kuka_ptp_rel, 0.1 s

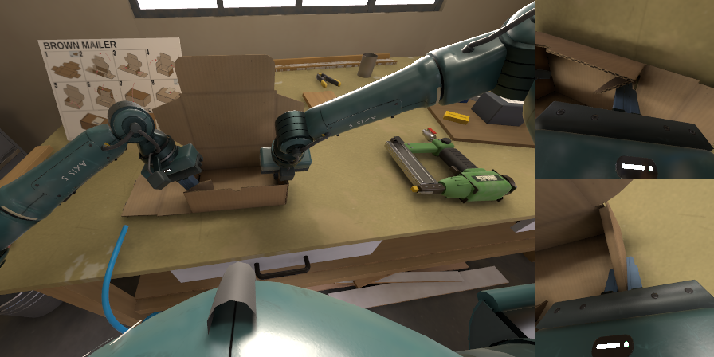R joints 111 24 -125 108 -106 56 -89, 500 -90 23, 42 1 -91, -1 -100 -2, 9. L joints 58 38 -54 104 -101 94 -124, 452 119 34, 0 -32 -95, 2 95 -32, 0. Torso joints 287. Base. Head -7 46. Camera 109 -10 416, 69 -8 -72, -12 -99 0

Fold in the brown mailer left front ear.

R: GRIP(0.0)
L: PTP_REL {A1 0.59, A2 -0.96, A3 -1.07, A4 1.01, A5 -1.02, A6 1.12, A7 2.00}
